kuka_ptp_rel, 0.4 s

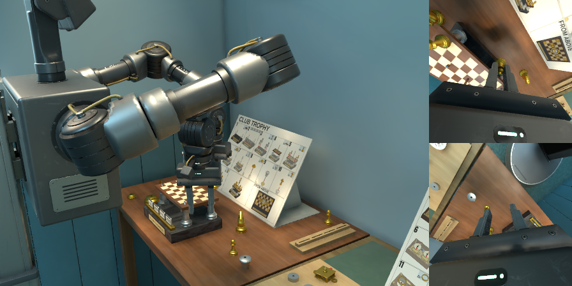R joints 109 13 -111 137 -65 1 153, 350 -119 172, 0 0 -100, -84 54 0, 40. L joints 103 15 -117 97 -65 10 28, 526 127 137, 0 0 -100, 59 -81 0, 13. Torso joints 736. Base. Camera -112 -1057 674, 46 84 -30, 87 -49 -4

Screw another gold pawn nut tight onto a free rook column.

R: PTP_REL {A1 0.07, A2 -0.13, A3 0.06, A4 -0.15, A5 -0.01, A6 0.19, A7 0.01}
L: PTP_REL {A1 1.14, A2 -5.09, A3 6.63, A4 6.64, A5 -4.11, A6 -0.35, A7 30.84}
L: GRIP(0.0)
